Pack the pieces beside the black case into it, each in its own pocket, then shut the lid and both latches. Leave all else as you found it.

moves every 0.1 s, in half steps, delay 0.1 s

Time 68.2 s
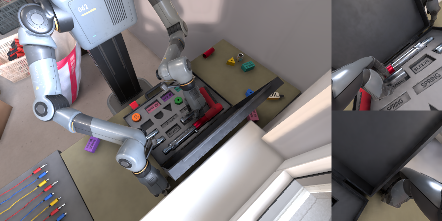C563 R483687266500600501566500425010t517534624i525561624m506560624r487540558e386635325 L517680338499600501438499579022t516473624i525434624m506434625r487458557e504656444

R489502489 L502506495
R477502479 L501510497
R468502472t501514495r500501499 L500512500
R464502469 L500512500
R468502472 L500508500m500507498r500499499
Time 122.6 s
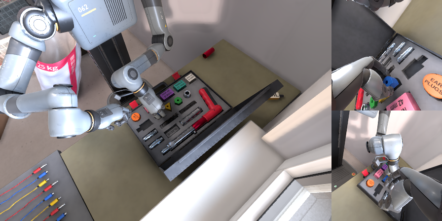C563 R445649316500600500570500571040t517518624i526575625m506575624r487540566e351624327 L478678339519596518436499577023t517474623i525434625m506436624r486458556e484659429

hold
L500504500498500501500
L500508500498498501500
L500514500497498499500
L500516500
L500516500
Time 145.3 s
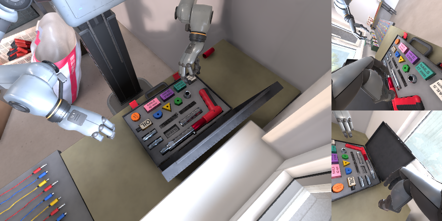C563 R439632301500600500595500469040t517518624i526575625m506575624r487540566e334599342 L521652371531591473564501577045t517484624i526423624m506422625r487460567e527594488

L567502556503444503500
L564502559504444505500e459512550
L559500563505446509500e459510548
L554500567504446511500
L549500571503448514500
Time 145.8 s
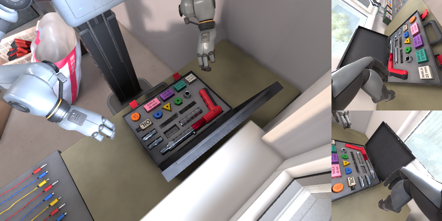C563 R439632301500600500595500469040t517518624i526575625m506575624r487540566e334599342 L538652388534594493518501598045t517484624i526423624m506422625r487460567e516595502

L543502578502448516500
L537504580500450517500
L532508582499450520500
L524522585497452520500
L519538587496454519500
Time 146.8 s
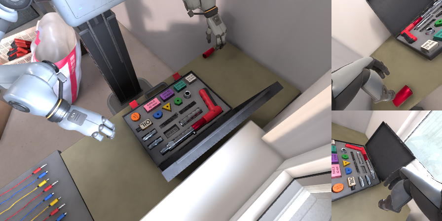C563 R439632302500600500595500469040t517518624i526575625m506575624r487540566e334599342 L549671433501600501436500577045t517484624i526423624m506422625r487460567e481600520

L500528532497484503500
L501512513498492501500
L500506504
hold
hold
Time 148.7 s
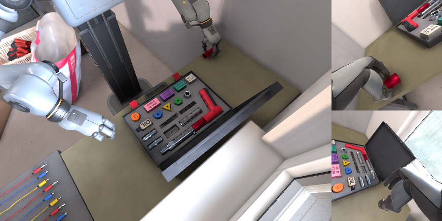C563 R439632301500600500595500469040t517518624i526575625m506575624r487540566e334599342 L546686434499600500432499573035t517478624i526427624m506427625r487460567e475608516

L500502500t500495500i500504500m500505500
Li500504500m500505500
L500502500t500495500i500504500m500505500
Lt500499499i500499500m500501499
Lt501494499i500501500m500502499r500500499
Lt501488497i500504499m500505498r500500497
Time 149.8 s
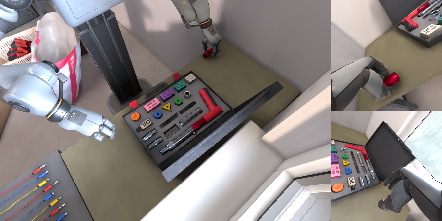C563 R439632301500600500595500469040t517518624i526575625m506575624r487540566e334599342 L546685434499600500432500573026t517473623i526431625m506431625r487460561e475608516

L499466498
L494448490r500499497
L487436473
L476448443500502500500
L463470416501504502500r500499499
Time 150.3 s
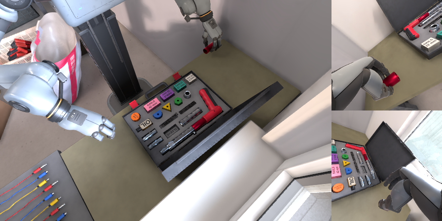C563 R439632302500600500595500469040t517518624i526575625m506575624r487540566e334599342 L543672428499600500432500573026t517474623i526431625m506432625r487459558e477606517

L455486395501504502500
L449496387500504500500
L445500382
L445500382500504500500
L445498382
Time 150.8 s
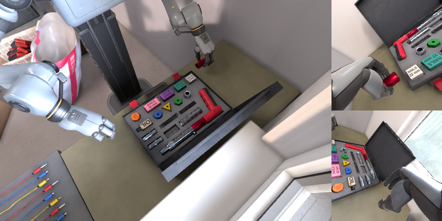C563 R439632301500600500595500469040t517518624i526575625m506575624r487540566e334599342 L529670397499600501435499576026t517474623i526431625m506432625r487458557e481623498

L445498382498504501500
L445500382498506501500
L445500382
L445498382500504500500
L445498382500504500500
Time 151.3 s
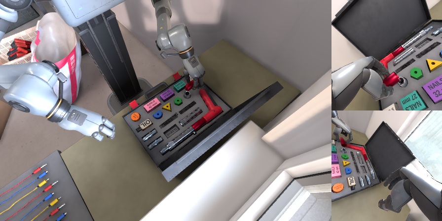C563 R439632301500600500595500469040t517518624i526575625m506575624r487540566e334599342 L514670364499600501438499578026t517474623i526431625m506432625r487458557e484635470

L445500382498504501500
L444500382498504501500e518498397
L442498385498504501500e549480399
L446498388498504501500e553468398
L455504402498504501500e543464406
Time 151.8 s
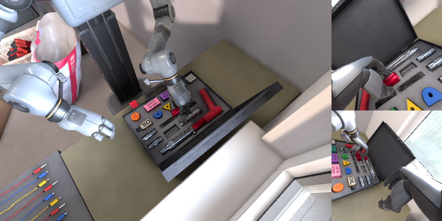C563 R439632301500600500595500469040t517518624i526575625m506575624r487540566e334599342 L499670332499600501441499580026t517473623i526431625m506432625r487458557e491632440

L463512422e533466425
L477526451498502501500e526474451
L489536476e520482475
L498536494e516488492
L502524499e512492498
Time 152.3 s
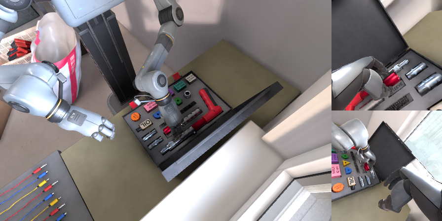C563 R439632301500600500595500469040t517518624i526575625m506575624r487540566e334599342 L493677319500600500442499581026t517473623i526431625m506432625r487458557e497625428

L501514502e513494499
L501506502e513494499
Le508496499
hold
hold
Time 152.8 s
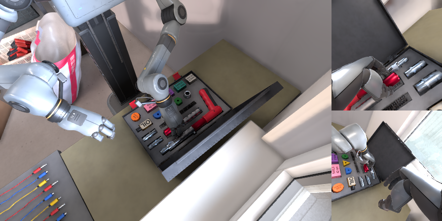C563 R439632301500600500595500469040t517518624i526575625m506575624r487540566e334599342 L493679319499600500442499581026t517473623i526431625m506432625r487458557e500624428

L499504503
L499510503500502500500
L498516501
L500518500
L501518502
L498514501
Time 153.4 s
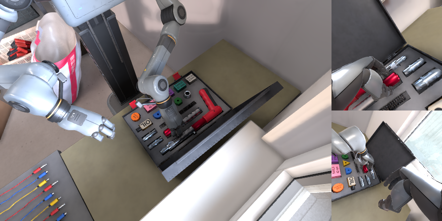C563 R439632301500600500595500469040t517518624i526575625m506575624r487540566e334599342 L493682320499600500442499582026t517473623i526431625m506432625r487458557e499625428

hold
L500502500
hold
hold
Lt501493499i500504499m500504499
L501500502t499500500i500501500m500501500
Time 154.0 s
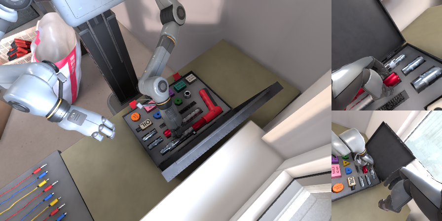C563 R439632301500600500595500469040t517518624i526575625m506575624r487540566e334599342 L493683320499600500443500582026t517474623i525431625m506432625r487458557e499625428

Lt500501500i500499500m500499500
L500498500t500501500i500498500m500498500
L500494500t500501500i500497500m500497500
L500486500t500502500i500497500m500497500
L502480499t500504500i500497500m500496500
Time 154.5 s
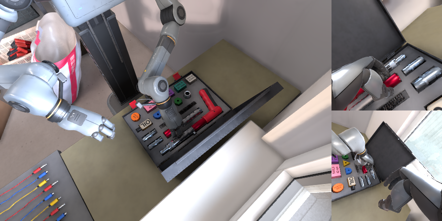C563 R439632301500600500595500469040t517518624i526575625m506575624r487540566e334599342 L493682320499600500442499582032t516476624i526428625m506428625r487458557e499625428

L501474502r500501504
L505470507497500499500m500499500r500502506
L511470517494500496500r500502506
L525480536487498490500r500501505
L537494552482496486500r500500504e525510570
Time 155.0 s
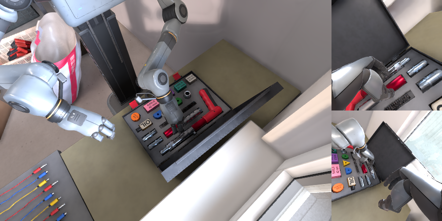C563 R439632301500600500595500469040t517518624i526575625m506575624r487540566e334599342 L496675323503600495442506581037t516480624i526426625m506426625r487460564e502625434

L544502562479496485500e524508585
L542504563479496485500e518506585
L532514550484498487500
L519524531490498491500
L508524514
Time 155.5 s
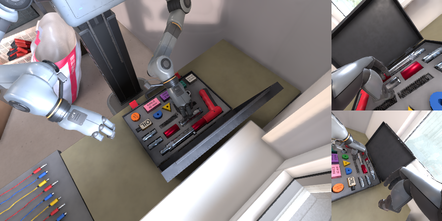C563 R439632302500600500595500469040t517518624i526575625m506575624r487540566e334599342 L505677337516597479442526577037t516480624i526426625m506426625r487460567e506627453

L503520503497500499500
L502512499
L500506500
hold
Lt501501500
hold
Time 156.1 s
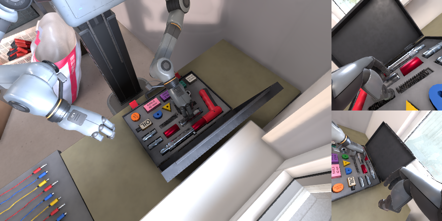C563 R439632302500600500595500469040t517518624i526575625m506575624r487540566e334599342 L506680337516596478442527577037t516480624i526426625m506426625r487460567e505628453

hold
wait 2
L497500497
L493500494
L493500492
L493500492
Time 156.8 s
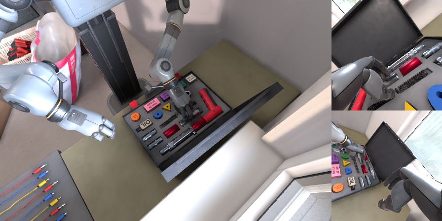C563 R439632301500600500595500469040t517518624i526575625m506575624r487540566e334599342 L505680336516596478442527577038t517480624i526426625m506426625r487460567e504628452

L493500492
L493500494
L496500495
L497500497
hold
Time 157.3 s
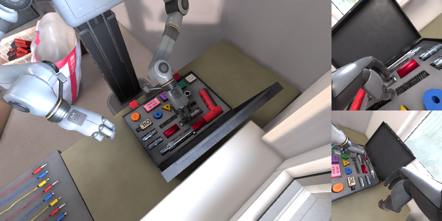C563 R439632301500600500595500469040t517518624i526575625m506575624r487540566e334599342 L503680335516596478442527577038t517480624i526426625m506426625r487460567e503628450

L500498500
L503490501
L503484503
L503490503
hold
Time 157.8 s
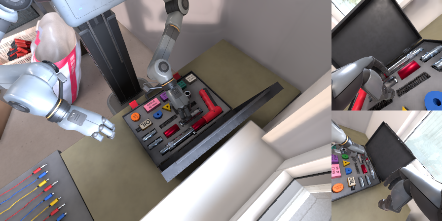C563 R439632301500600500595500469040t517518624i526575625m506575624r487540566e334599342 L504678335516596478442527577038t517480624i526426625m506426625r487460567e504628451

L501500502
hold
R500498500
R501488502 L499492503501500502500
R501474504t500499500i500501500m500501500 L498482505503498501500t500502500i500498500m500498500
R504448505t500493500i501507500m500507500 L501462513503496503500t500508500i501492500m500492500e511492506
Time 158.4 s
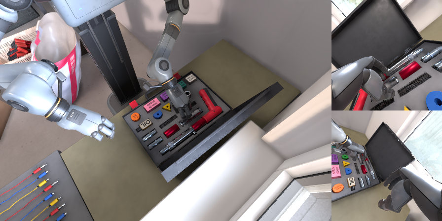C563 R439630302500600500595500469040t517518624i526575625m506575625r487540566e334598342 L504676335516597479441526577039t517481624i526426625m506426625r487460567e504628452

R507426502t500488500i501512500m500512500 L507446523507492506500t500513500i501487500m500487500e517490511
R526418494501502497500t500484500i502516500m500516500 L516438537514488514500t500517500i502484500m500484500e518490512
R548424490500504496500t500483500i502517500m500517500 L523442549522486524500t500513500i501488500m500488500e518490514
R573444484498506494500t500483499i501514500m500517500 L531452563531484535500e521486515
R596466478496508491500t500486498i501510499m500514500 L539464577539486545500
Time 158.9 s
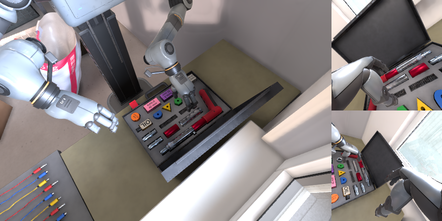C563 R449611300503600500594497466087t517495624i528599625m506599625r487540566e343593331 L508662347499600496430503571076t517500624i528407625m506407625r487460567e509625456

R610484474496510489500i501508498 L543480584544492552500
R614496473496510489500 L543494588542496552500
R617502474496508489500 L541500594533506541500
R617502474494508490500 L539504594519516522500
R617500476494510490500 L538510597503524503500
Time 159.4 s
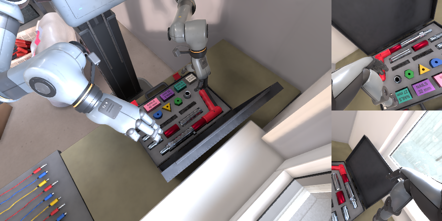C563 R480608292511599496590488459096t517487622i529606623m506607625r487540566e370596320 L518659373464589527439455566078t517501624i528406625m506407625r487460567e514620466

R615500477493510488500 L535520600489528487500
R617502476493510488500 L530530600473534476500
R614502477494510490500 L525534593463538471500
R602502480494508490500 L521536582456538470500
R587504481495506491500 L517536573454536471500
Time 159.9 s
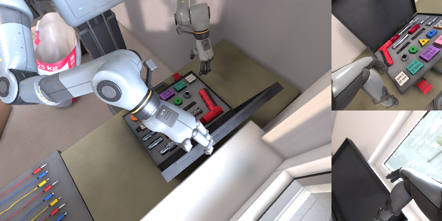C563 R511608286519598490585478452096t517487622i529607623m506607625r487540566e397596320 L527667398490599509459487590078t517501624i528406625m506407625r487460567e504608503

R561504485495504493500 L513530555461528477500
R535502491496504495500 L508522538470520484500
R515504494 L505512518484510491500
hold
hold
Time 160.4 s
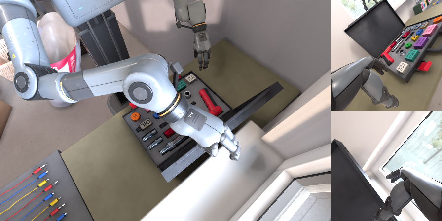C563 R521608283522597487583475450096t517487622i529607623m506607625r487540566e406594322 L529672406503599487474513596078t517501624i528406625m506407625r487460567e495600515

R500502500
hold
hold
hold
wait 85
R499514498t500512502i499495502m500495500
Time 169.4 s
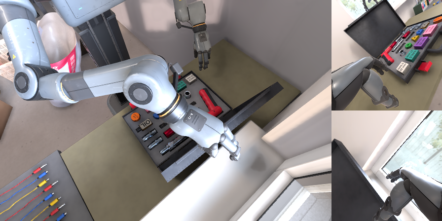C563 R521609283522597487583475450096t517487622i529607623m506607625r487540566e406595322 L529672406503599487474513596078t517501624i528406625m506407625r487460567e495600515

R499530498i499489502m500489500
R497544499i499489501m500489500
R497546499t500507500i499489500m500489500
R496540500t500510500i499491499m500488500
R494528502t500507500i499490500m500488500
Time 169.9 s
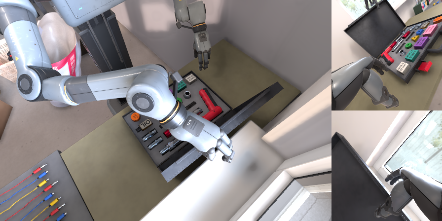C563 R520618283522597487583475450074t517502624i528591625m506592625r487540566e404599324 L529672406503599487474513596078t517501624i528406625m506407625r487460567e495600515

R490514506499500498500t500506500i499490500m500489500
R485502512t500505500i500495500m500495500
R477496524499500498500i500496500m500497500
R469490536499502496500t500504500i500497500m500498500
R458488551498502494500t500504500 L498498501
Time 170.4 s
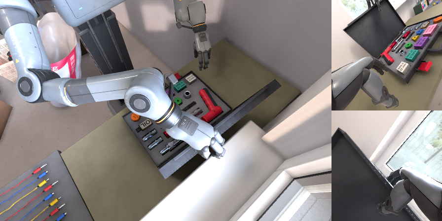C563 R517619287523596486583473451053t517511624i527580625m506580625r487541566e398603324 L529672406503599487474513596078t517501624i528406625m506407625r487460567e495600515

R449488563498500494500t500501500
R441492574496500495500t500506499i500496499m500496499r500500499e434528513
R434498584495500493500t500511499i500494499m500494498r500500497e428532519
R430506591497500493500t500501500i500501500m500501500r500499500e425538529
R429516594497500493500e425538540
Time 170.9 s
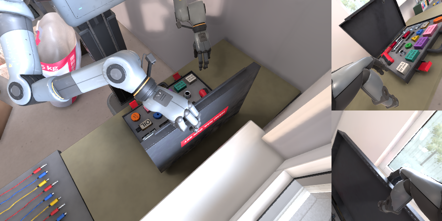C563 R502617306529594482580466451038t517520623i526575624m506575624r487541565e380612329 L529672406503599487474513596078t517501624i528406625m506407625r487460567e495600515

R430528591495500493500r500500502e424538549
R432540589495500493500t500496500i500502500m500502500e423536556
R435552587497500493500i500502500e420534565
R439564581497500493500t500497500i500502500m500502500e421528574
R445572573495500493500t499498500i500503500m500503500e423522579
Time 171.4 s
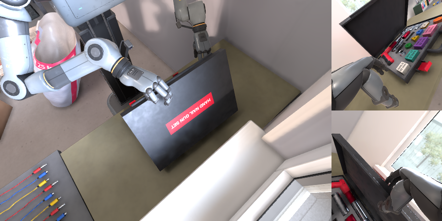C563 R483627330536591478577458452050t517513623i527580625m506580624r487540567e359621346 L529672406503599487474513596078t517501624i528406625m506407625r487460567e495600515

R451582566495500493500t499498500e427516582
R459588559495500493500t499495500i501505500m500505500e436510583
R466594550495500493500t500497500i500503500m500503500e448506582
R474588538497498493500t500493500i501507500m500507500e462504573
R481584529498498494500t500497500i500503500m500503500e475506563
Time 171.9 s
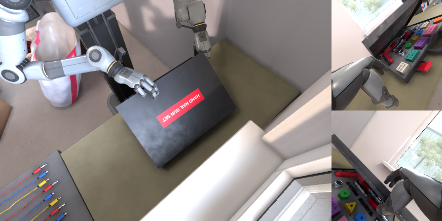C563 R472650346542587474574450454063t517506623i527585625m506585624r487540567e343624368 L529672406503599487474513596078t517501624i528406625m506407625r487460567e495600515

R488572520496500495500t500494500i501507500m500507500e490506551
R492562514t500498500i500503500m500503500
R493554509499500496500t500497500i500505500m500505500
R494548507499500496500
R495540508m500503500
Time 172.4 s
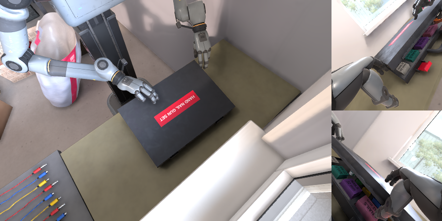C563 R469668351546584471571446455080t517496623i528593625m506593625r487540567e342626380 L529672406503599487474513596078t517501624i528406625m506407625r487460567e495600515

R496530506499500498500t499502501i500501500
R495522504t499503501
R496516501499500498500t499505501
R497512499t499507501
R499508498t499508501
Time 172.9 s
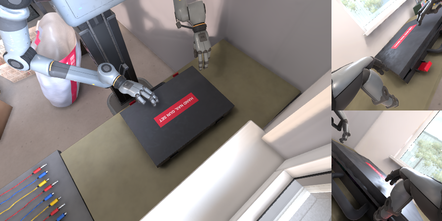C563 R468675352548583471570444456084t517494623i528594625m506595625r487540567e342626380 L529672406503599487474513596078t517501624i528406625m506407625r487460567e495600515

R501506497t499508501
R501504497t499508501
R501504497t499508501
R501504497t499508501
R501502497t499508501
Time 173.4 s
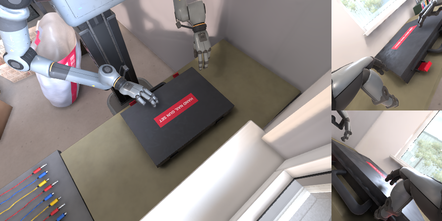C563 R467678353548583471570444456081t517497623i528594625m506595625r487540567e342626380 L529672406503599487474513596078t517501624i528406625m506407625r487460567e495600515

R502502495t500508501
R502502495497500499500t500508501
hold
hold
R504500494500500500500
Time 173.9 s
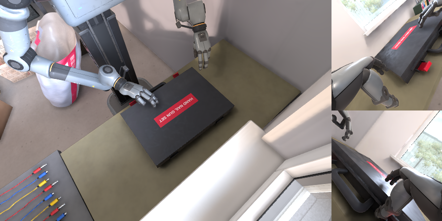C563 R467678353548583470570444456079t517499624i528594625m506595625r487540567e342626380 L529672406503599487474513596078t517501624i528406625m506407625r487460567e495600515

hold
hold
R487496510497500497500t500508501m500499500 L478498493493500498500
R468492523496500495500 L453496488483500496500
R456492536t500503501 L422500481478500493500
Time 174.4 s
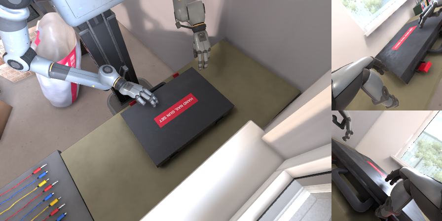C563 R465678354549582470570443457073t517504624i528594625m506594625r487540567e339624379 L526672405503599483474517595078t517501624i528406625m506407625r487460567e489602516

R449492541499500496500t500496500 L399506473476500494500
R447496525t500494499 L396514463481500495500
R449500501499500498500 L408522456488500496500
R464504480 L430528452
R485504467 L451530457
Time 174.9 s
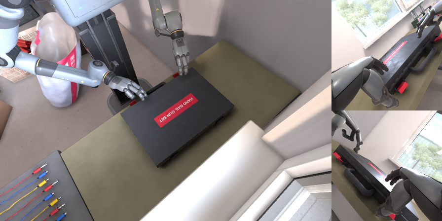C563 R452677360551580469568441457077t517500624i528594625m506594625r487540567e330616376 L501675395508594467475534591078t517501624i528406625m506407625r487460567e460615510

R501504470 L474532472503502503500
R508502477 L491528488507502502500
R514494482 L498526501508500503500m500501500
R514488482
R514484480 Li500501500m500504501
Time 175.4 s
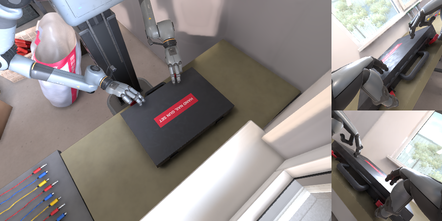C563 R453676353551580469568440457079t517499623i528594625m506594625r487540567e331616373 L496678390509594467475534591081t517501624i528405625m506403623r487460567e457619506

R514480482 Lm500505502
R512482482 Li500502500m500505502
R513490484 Lm500505503
R515494483 Lm500506503
R514498482
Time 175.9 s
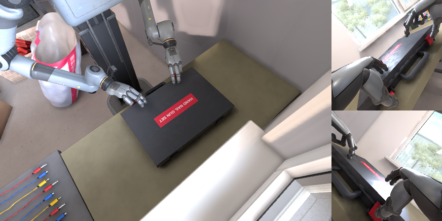C563 R456672349551580469568441457080t517497623i528594625m506594625r487540567e332617373 L496678389509594466475535590080t517501624i528406625m506403624r487460567e457619506

R514500480t500505501 Lm500507502
R514502480 Lm500507502
Rt498509501 Li500502500
R509502486t497512502 Lm500508502
Rt497513502 Lm500509502
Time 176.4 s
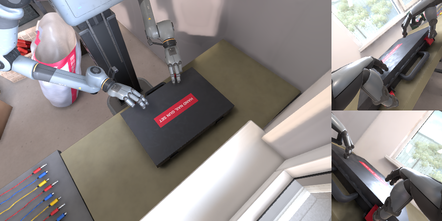C563 R457672347550581470569442457085t519492623i528594625m506594625r487540567e333618374 L496678389509594466475535590080t517501624i528406624m506403624r487460567e456619506

Rt496515502 Lm500509502
R506504489t496516502 L501522502506502504500m500509502
R498504501498500501500t496518502 L504518509491502499500m500510502
R492508514500500506500t496519502 L508512516474502495500
R499516520507500517500t496517501 L516506513469502493500
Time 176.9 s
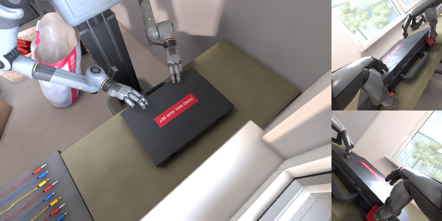C563 R456673348548582471570443456079t517498624i528594625m506594625r487540567e332618376 L496679390511590459477543587078t517501624i528407625m506405626r487460567e455617508

R508522521514500525500e515518522 L520498507470500495500i500499500m500507499
R514528514518500530500t499507500e525518482 L520492496481500496500m500501499
R514532503518498530500t501501500 L516488487m500494499
R506524500512498519500t502494500 L514482482t499499500m500493499
Rt502493500 L512480482
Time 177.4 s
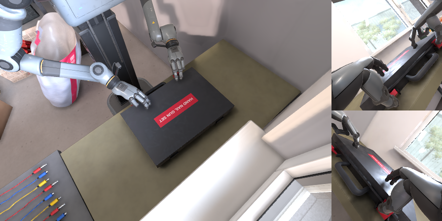C563 R458678352530594482580465451069t514509624i528594625m506596623r487540567e337621373 L501677389514581443479559578077t517501624i528407625m506410625r487460567e458617508

Rt502492499i500499500 L513484484
Rt501494499i500497500m500495502 L513490484t500499500m500499500
Rm500494503 L514496482
Rt500498500m500493503 L514498482t500498500
Ri500497501 L514500482
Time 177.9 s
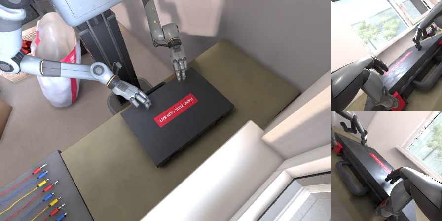C563 R458678352530594481580465451079t517501623i528595624m506597624r487540567e337622373 L503673385514581444479558579081t518504623i528407625m506406625r487460567e461619506

Rm500492502 L515502483t499494501
Ri500497501 L512502487t498492501
Rm500491502 L510504487t496490501
Rm500490502 Lt495488501
Ri500497500m500490502 Lt495487501
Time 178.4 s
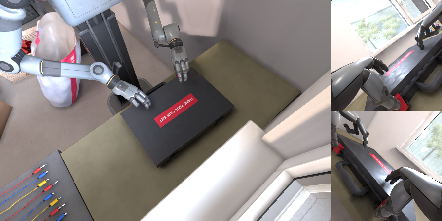C563 R458677352530594481580465451079t516500624i528594625m506597625r487540567e337622373 L504673384514582445478557579084t519507623i528407625m506406625r487460567e461620506

R499520498t500496500i500501500m500493502 L507502491t495489502i500496500m500496500
R492500495504500505500t500494500i500503501m500496502 L497502503502500499500t494492502i501494500m500494500
R483478489503500503500i500504500 L489498515509500501500
R478460487508500510500i500504500m500498500 L495482519524502506500t495494502m500497500
R475452490512500519500m500504498 L507462517538502509500
R472442472516500526500m500506498 L539446511545500510500t502504499
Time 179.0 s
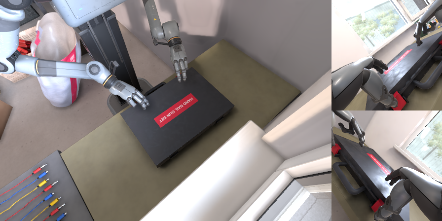C563 R454671350525596485581471450086t516494623i528599625m506594626r487540567e333616367 L503671387510589456477545586083t513500625i528400625m506400625r487460567e465617509

R473434446517500528500 L565440507546500512500t504506499e633490489
R475440435514500525500 L575446501544500513500t503506499e641484475
R478452438512500519500m500501500 L566458500538500509500t502504499
R486472463509502512500 L539474502521500505500
R494490490 L511490502507500502500
